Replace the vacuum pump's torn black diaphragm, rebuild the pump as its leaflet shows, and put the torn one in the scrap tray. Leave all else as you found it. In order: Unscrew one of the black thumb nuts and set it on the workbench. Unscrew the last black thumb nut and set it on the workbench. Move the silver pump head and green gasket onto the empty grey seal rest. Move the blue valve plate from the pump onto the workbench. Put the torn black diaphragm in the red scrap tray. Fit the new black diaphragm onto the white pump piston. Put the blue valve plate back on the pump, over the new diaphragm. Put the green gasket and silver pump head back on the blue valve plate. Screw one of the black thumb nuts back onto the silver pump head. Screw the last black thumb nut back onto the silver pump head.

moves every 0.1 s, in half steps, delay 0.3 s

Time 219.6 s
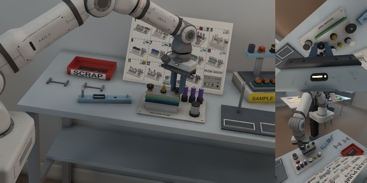C528 R548696622500600499437500577024e474599580

R501498502502540499500
R501498502502538499500
R501498502502538499500
R501498502502538499500
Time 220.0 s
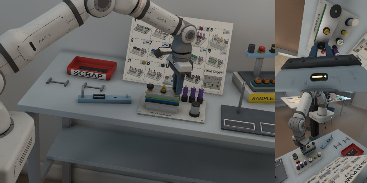C528 R548696622500600499481500598024e474599580

R501498502502538499500
R501498502501538497500
R501498502501538497500
R501498502502538499500
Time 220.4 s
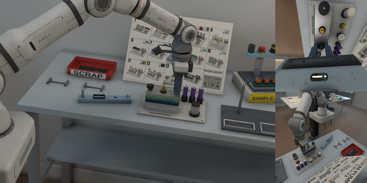C528 R548696622500600499508501600024e474599580

R501498502502538499500
R501498502502538499500
R501498502502538499500
R501498502502538499500
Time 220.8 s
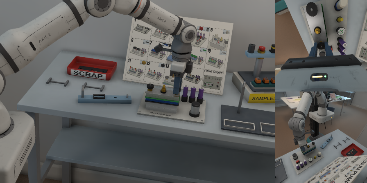C528 R548696622500600499536501593024e474599580

R501498502502538499500
R501498502502538499500
R500498500502538499500
R500498500502538499500
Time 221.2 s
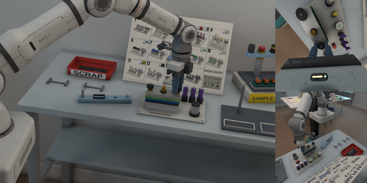C528 R548696622500600499560501580024e474599581

R500498500502540499500
R500498500502538499500
R500498500502528499500
R500498500502520499500
